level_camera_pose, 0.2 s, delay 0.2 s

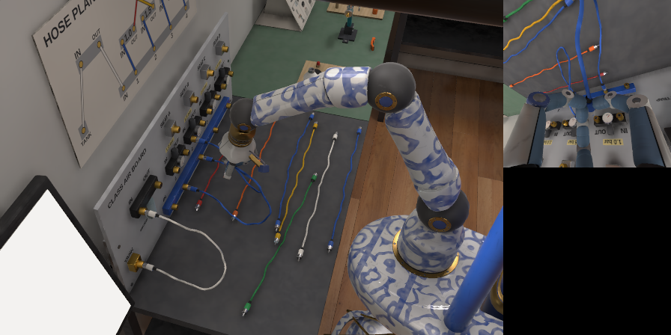R -62 1004 963, -16 95 28, -95 -7 -29, 7, tips 0 -10 130, 8 12 132, -9 -3 129. Base. Camera 2029, -1 72 69, 100 1 0
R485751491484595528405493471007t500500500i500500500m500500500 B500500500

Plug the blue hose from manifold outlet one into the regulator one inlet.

R464761492480594526412493454000t500511492i481483480m519498486
